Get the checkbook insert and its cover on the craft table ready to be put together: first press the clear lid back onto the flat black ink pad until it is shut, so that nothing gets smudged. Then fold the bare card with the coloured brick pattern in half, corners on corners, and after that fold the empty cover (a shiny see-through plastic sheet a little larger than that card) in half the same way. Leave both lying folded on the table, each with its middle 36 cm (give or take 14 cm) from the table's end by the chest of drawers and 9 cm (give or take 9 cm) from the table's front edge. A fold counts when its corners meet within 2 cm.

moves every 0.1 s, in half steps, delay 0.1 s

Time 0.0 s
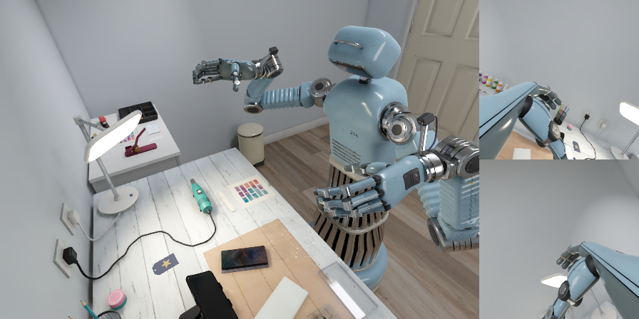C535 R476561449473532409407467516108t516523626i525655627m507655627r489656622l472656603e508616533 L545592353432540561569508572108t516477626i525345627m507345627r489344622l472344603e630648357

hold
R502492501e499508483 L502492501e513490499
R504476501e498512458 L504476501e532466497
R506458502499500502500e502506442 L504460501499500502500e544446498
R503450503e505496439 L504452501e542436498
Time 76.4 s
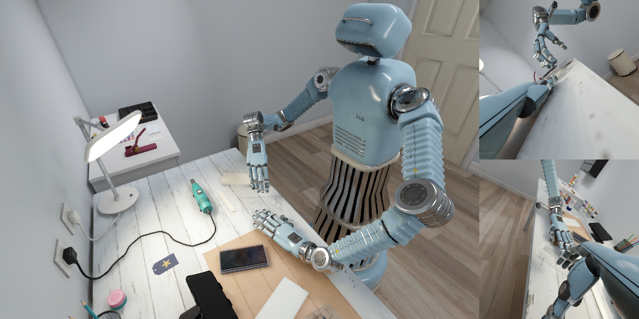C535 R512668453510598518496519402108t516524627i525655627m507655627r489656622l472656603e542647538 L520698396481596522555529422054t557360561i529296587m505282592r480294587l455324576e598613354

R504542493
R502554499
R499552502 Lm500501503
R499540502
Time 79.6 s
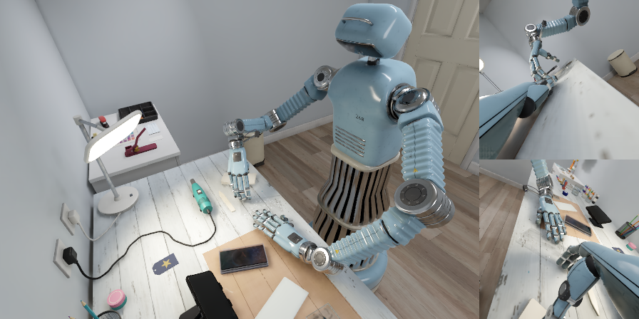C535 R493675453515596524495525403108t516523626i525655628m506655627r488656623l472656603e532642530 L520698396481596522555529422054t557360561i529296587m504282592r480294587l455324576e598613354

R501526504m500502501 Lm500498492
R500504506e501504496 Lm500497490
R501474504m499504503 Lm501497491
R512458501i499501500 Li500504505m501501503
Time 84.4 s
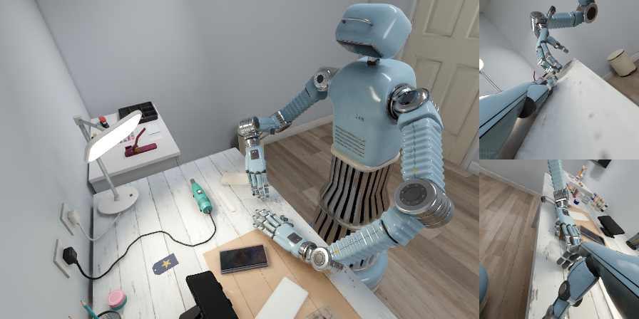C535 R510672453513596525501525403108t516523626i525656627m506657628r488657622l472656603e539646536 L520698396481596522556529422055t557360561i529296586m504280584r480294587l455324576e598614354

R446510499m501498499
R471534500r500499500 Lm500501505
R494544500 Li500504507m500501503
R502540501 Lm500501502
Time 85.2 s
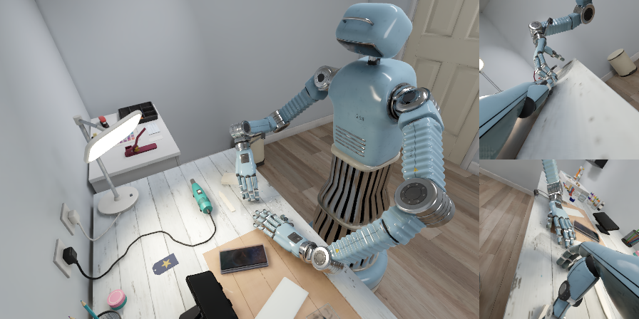C535 R501677452513597522501522402108t516523626i525655627m507654625r489656622l472656603e536644533 L520698396481596522556529422054t557360561i529296587m504282591r480294587l455324576e598613354

R483460501 Lm501501501
R454474499
R444500499m501499499
R460522501
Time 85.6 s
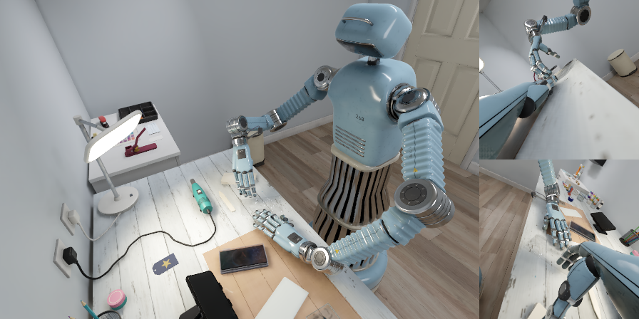C535 R496671453513596525501525403108t516523626i525656627m506657628r488656622l472656603e532641531 L520698396481596522556529422054t557360561i529296587m505282591r480294587l455324576e598613354

R483534501 Lm500501502
R496542501
R500536500
R499530504
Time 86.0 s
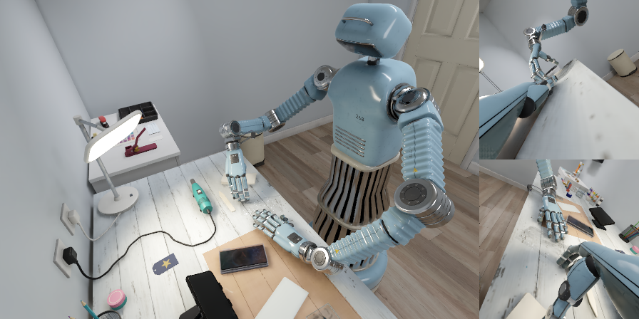C535 R491676452513596524501524403108t516523626i525655627m507655626r488656622l472656603e530641529 L520698396481596522556529422054t557360561i529296587m505282591r480294587l455324576e598613354

R501512504m498502502
R501482504
R501462504m498502502
R499458502m498501501
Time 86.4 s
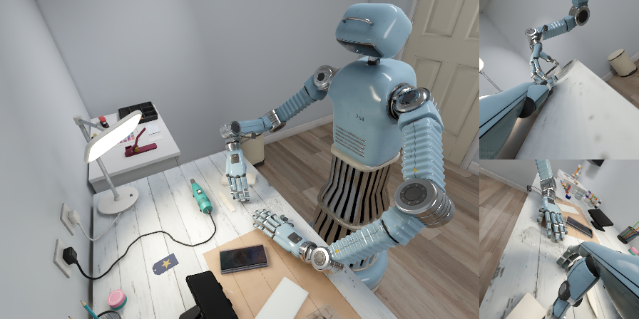C535 R491675453513596523501523403108t516523626i524656627m507655627r488656622l472656603e531641529 L520698396481596522556529422054t557360561i529296587m505282591r480294587l455324576e598614354

R500472500m500500501
R500488500m501499500
Li499504505
hold
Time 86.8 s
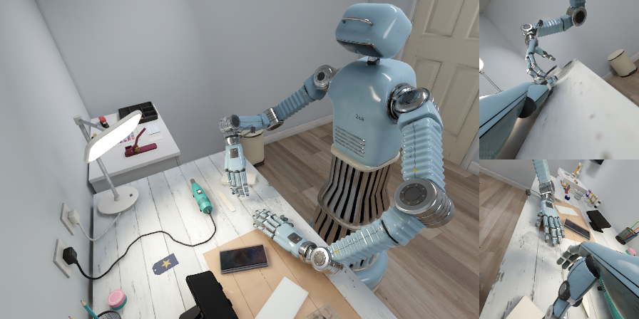C535 R490669453513596525501525403108t516523626i525655627m506656628r488656622l472656603e528639529 L520698396481596522556529422054t557360561i529296587m505282591r480294587l455324576e598613354

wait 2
Li500503506
L501504498
L501496498
L501486498
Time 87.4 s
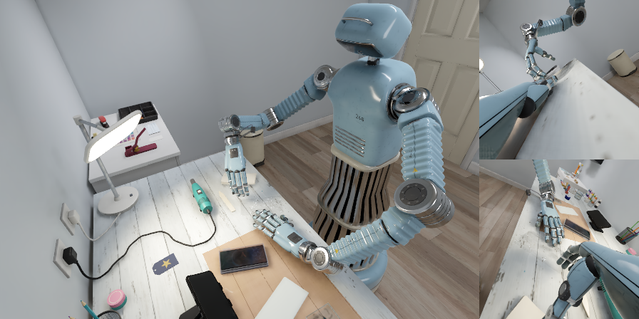C535 R491669453513596525501526403108t516523626i525655627m507655628r488656622l472656603e528638529 L520698396481596522556529422054t557360561i529296587m505282591r480294587l455324576e598613354

L501474498
L500464500i500501502m500500499
L500460500i500498497m500499499
L500462500i500497495e501464490
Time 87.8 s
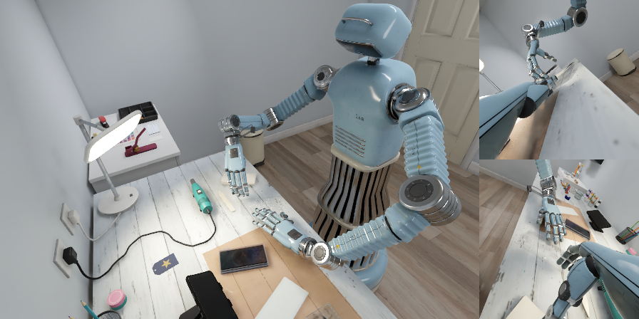C535 R490669453513596525501526403108t516523626i525655627m507655628r488656622l472656603e528638529 L520693396482596520556527422052t557360561i529299592m505283593r480294587l455324576e599608351

L502472501
L500482500
L500492500
hold
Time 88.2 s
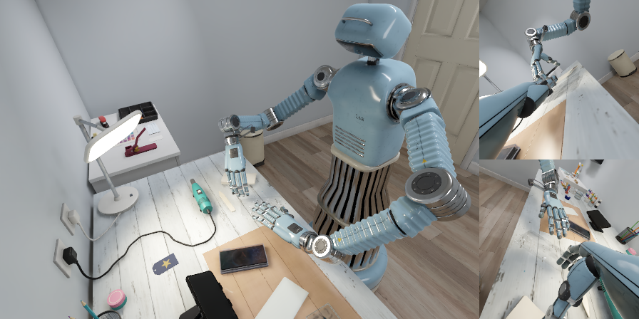C535 R490669453513596525501526403108t516523626i525655627m507655628r488656622l472656603e528638529 L520687396483596520556526422054t557360561i529296588m505282592r480294587l455324576e599603350

hold
R503490511496502499500 L507490491
R510478524490506499500 L514476481
R517462542480510496500 L522458467
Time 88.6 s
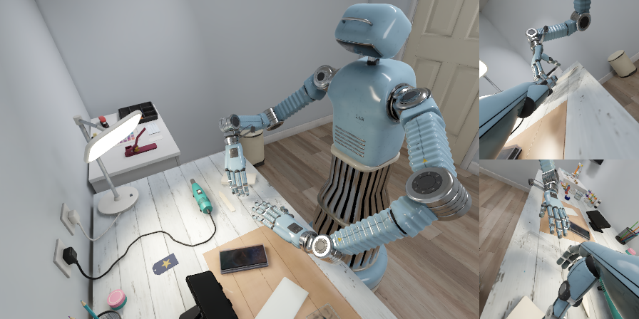C535 R491668454514596524500525403108t516523626i525655627m507655628r488656622l472656603e529639530 L521686395483596520556527422054t557360561i529296587m505282592r480294587l455324576e600602349

R523450557474514495500 L530446454
R525444565471516494500e556516560 L532438447
R526442568471516492500e559518554 L533442449
R524442567471516492500 L524456461
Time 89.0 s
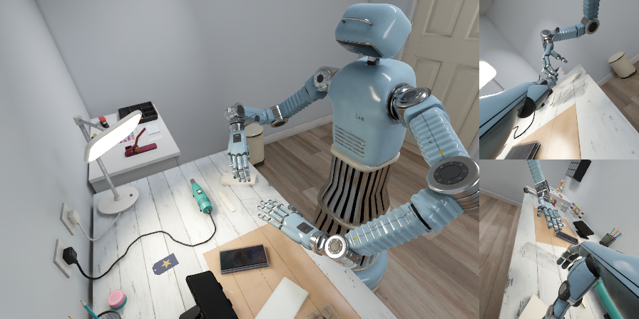C535 R495658464518598505491507401108t516523626i525655627m507655628r488656622l472656603e538642542 L526675386482596520556527422054t557360561i529296587m505282592r480294587l455324576e607592346

R524446563473514492500 L515472475
R519460549481510495500 L508484488
R512474530487506494500
R504488514493504496500
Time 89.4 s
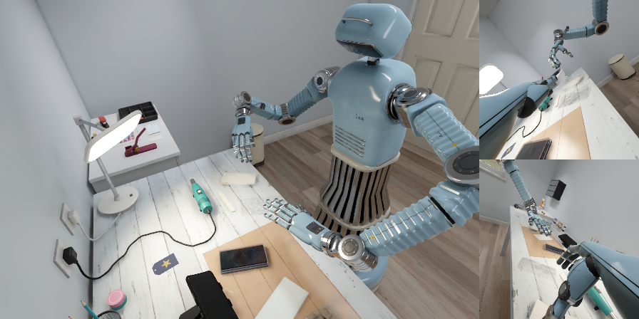C535 R500647476521596484480488403108t516523626i525655627m507655628r488656622l472656603e550644552 L530668380482596520556527422054t557360561i529296587m505282592r480294587l455324576e612587345

R501496504
L499500502
hold
hold
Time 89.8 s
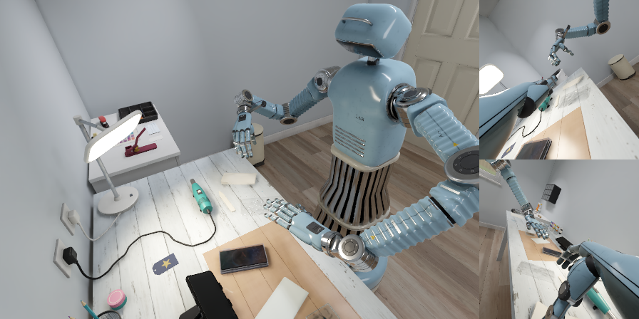C535 R501645478522596480478485403108t516523626i525655627m507655628r488656622l472656603e552645553 L530668380483596520556527422054t557360561i529296587m505282592r480294587l455324576e612587345

L500500500
hold
hold
hold
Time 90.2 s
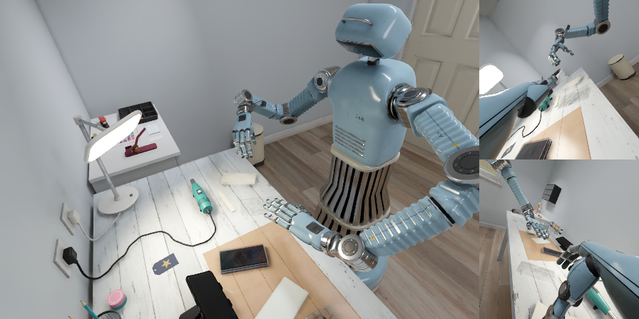C535 R501645478522596481478485403108t516523626i525655627m507655628r488656622l472656603e552645553 L530668380483596520556527422054t557360561i529296587m505282592r480294587l455324576e612587345

hold
hold
hold
hold
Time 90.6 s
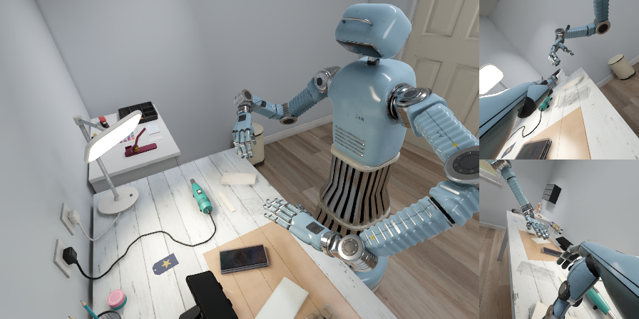C535 R501645478522596481478486403108t516523626i525655627m507655628r488656622l472656603e552645553 L530668380483596520556527422054t557360561i529296587m505282592r480294587l455324576e612587345

done
